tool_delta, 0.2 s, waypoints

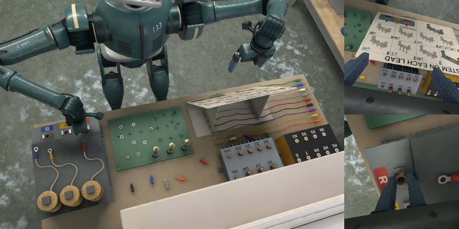R -247 1090 380, 0 100 0, 26 0 -97, 20. L 366 806 543, 0 100 0, 97 0 25, 110. Base. Camera 1987, 11 92 38, 99 -11 0

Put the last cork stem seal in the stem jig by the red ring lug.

R500500506500500500494 L500500500
